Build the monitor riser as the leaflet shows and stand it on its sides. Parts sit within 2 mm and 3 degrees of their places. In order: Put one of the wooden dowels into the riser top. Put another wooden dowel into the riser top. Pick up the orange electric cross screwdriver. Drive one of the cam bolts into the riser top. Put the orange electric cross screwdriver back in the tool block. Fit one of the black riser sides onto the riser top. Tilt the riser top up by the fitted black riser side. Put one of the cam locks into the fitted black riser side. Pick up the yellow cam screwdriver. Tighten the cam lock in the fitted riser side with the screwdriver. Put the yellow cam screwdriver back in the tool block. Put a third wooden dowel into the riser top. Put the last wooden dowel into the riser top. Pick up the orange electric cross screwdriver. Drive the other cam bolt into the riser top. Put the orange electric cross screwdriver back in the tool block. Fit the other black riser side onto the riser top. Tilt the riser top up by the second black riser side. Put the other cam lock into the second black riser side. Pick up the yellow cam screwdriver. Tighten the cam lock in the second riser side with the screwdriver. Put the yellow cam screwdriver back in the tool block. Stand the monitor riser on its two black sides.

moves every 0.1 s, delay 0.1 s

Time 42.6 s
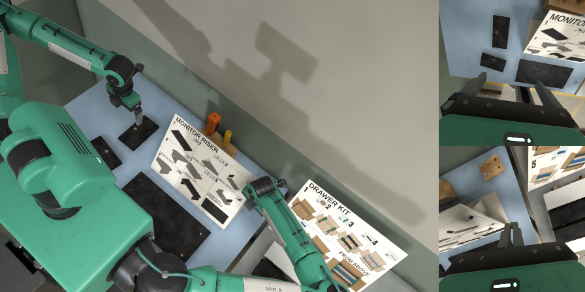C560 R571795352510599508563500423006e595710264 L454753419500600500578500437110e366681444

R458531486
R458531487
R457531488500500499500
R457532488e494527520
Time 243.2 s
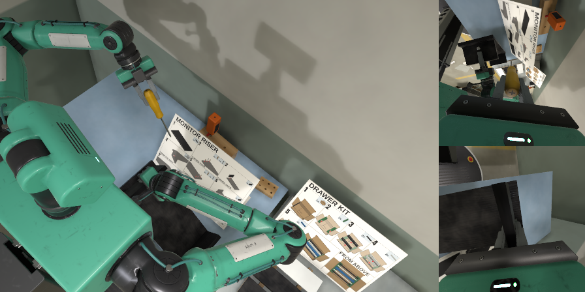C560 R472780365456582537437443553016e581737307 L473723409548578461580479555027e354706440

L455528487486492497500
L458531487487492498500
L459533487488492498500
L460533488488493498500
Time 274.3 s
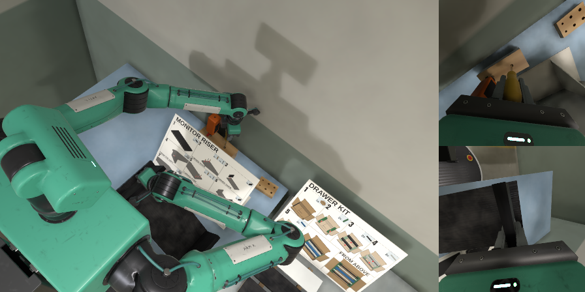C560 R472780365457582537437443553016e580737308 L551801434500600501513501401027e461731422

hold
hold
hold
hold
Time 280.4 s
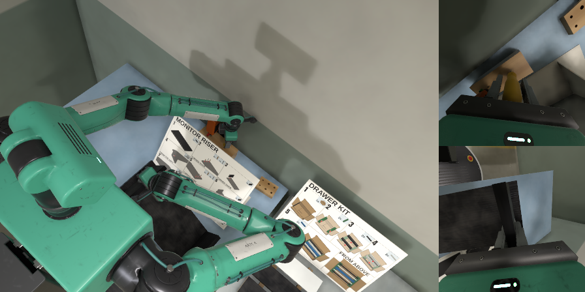C560 R472780365457582537437443553016e580737309 L551815434502600500507500400050e461738418

hold
L498498500
L498482500
L498460499
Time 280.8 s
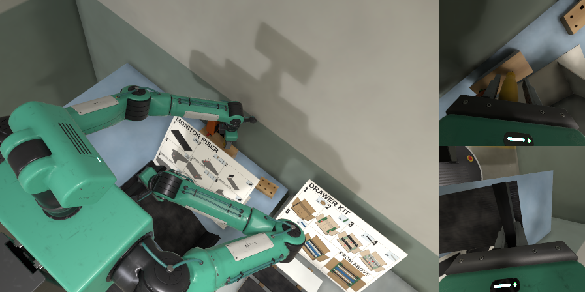C560 R472780365457582537437443553016e580737309 L551814434502600500507500400050e461738418

L498446499
L498445499
L489450501501501500500e490478518
L475455503502503499500e475481527
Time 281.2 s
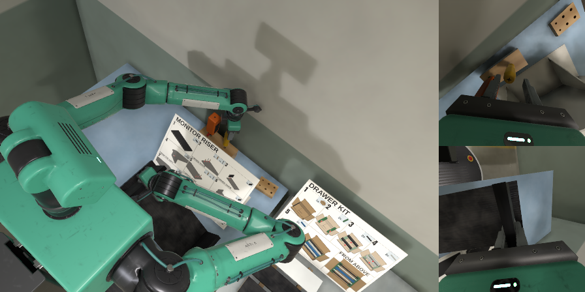C560 R472780365457582537437443553016e580737309 L550790435502600501506501400050e456728427

L462464505502504498500
L454471507503505498500
L451473508504506499500
L451474506503506499500
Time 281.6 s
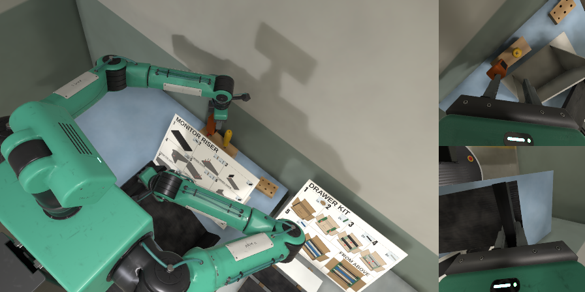C560 R472780365457583537437444553016e580737309 L532777437506600506499506400050e437723440

L451476506504507499500
L449479506505508498500e451488518
L448484506507510498500
L446488506510513498500
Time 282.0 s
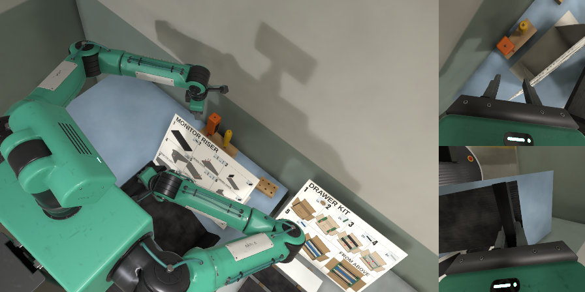C560 R472780365457583537437444553016e580737308 L511768439510599513488514402050e415719447

R504491496505500502500 L446495505513516498500
R512483490507500505500 L447502503515519498500
R516475492509500508500 L447508502517521498500
R515471499509499509500 L450512501519522499500
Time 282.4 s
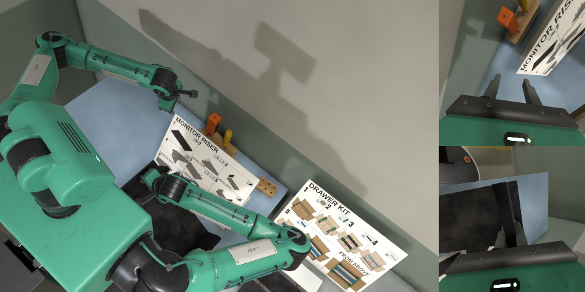C560 R475776363453579540440438551016e583736303 L491768441517594528467533412050e396717449

R504466509509498509500 L450515501521522501500
R489461516508497509500 L450517501523522502500
R480459523506497508500 L450517501523521502500
R479457528504497506500 L449517501524520503500e447497482
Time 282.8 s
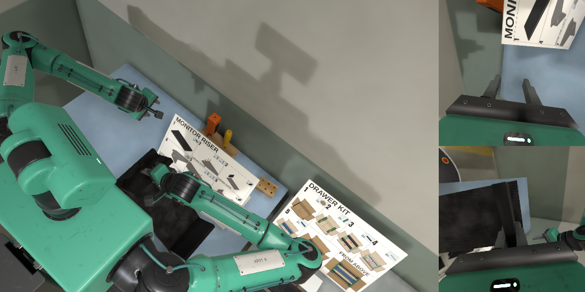C560 R474760369438563548451422539016e587730297 L468775441530580551439557446050e365717443

R479457531505497506500 L449515501526519505500e451495480
R480457531506497506500 L450514500527518507500
R481458530506497507500 L450511498529517509500
R481458530506498507500 L451510498532517510500
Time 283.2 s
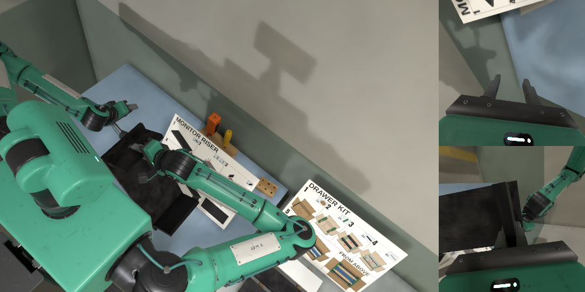C560 R464743383430551550459414530016e583726311 L446782441538561570422562489050e344715433

R481457530506498507500 L452507497533516511500
R481457530506497507500e486490532 L454505497534514512500
R481458530506497507500 L456503497535511513500
R481458531506498507500 L457502497536509514500
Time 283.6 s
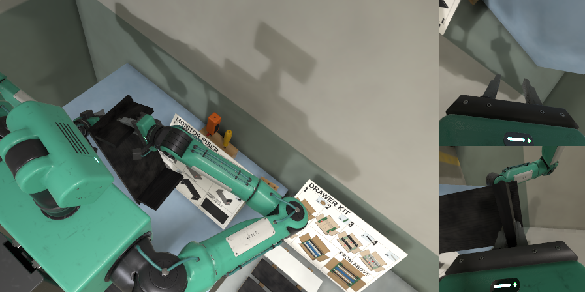C560 R457728395423540550468408523016e579724321 L428784440545535582415544528050e334713426

R481459530506499507500 L459501496535506515500
R480460529505499506500 L460500495535503515500
R481466532504499505500 L472499495525501510500
R483474539504499505500 L487498496512500504500
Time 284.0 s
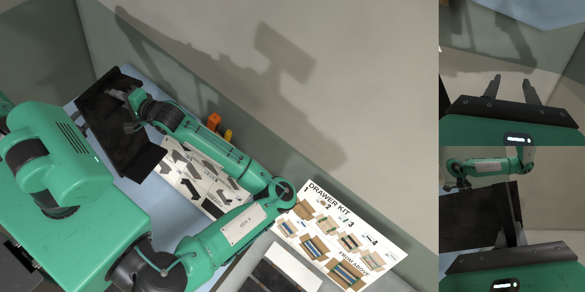C560 R447712409419528551476404515016e571720334 L411785438548504588412504548050e331715422

R489489544504499504500 L499498498503500501500
R496504546503499503500
R501514547501500503500
R503518545501500503500
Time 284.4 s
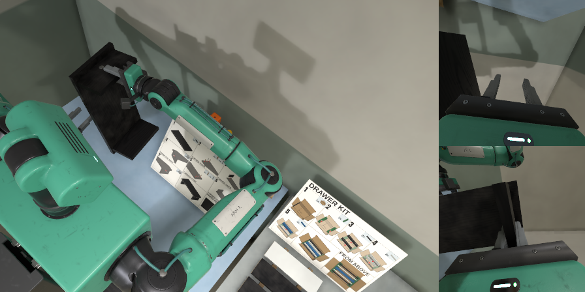C560 R442712432416521550481402511016e559720347 L409785438548500588412500548050e331716422

R503520544502500503500
R503522543
R501526540502500504500
R499530534503499506500
